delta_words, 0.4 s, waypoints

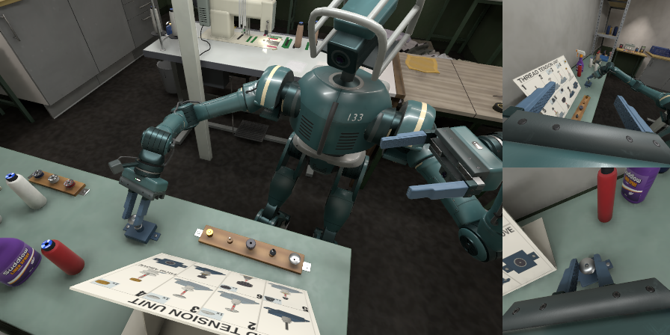R -293 583 349, -33 72 -62, -88 1 48, 29. L 259 309 292, -98 20 1, 2 7 100, 110. Base. Camera 1509, 2 74 67, 100 -2 0

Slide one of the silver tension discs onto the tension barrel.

R down 3 tipaway 0 close 2 L right 0 B500500500
